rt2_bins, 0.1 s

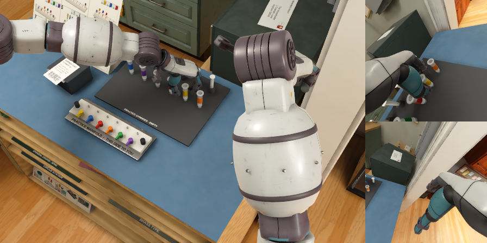R 792 -155 492, 0 0 -100, 100 0 0, 119, tips 21 -14 152, 30 130 154, 6 130 155. L 876 268 64, 0 0 -100, -92 38 0, 33, tips 21 -31 153, 34 -85 154, 9 -85 155. Base. Camera 285 -440 1189, 36 44 -82, 76 -65 -2

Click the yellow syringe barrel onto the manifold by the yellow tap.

0 128 128 128 128 128 128 0 128 128 128 128 128 128 128 128 128 128 128 128 128 128 128 205 128 128 128 128 128 128 128 129 128 128 128 128
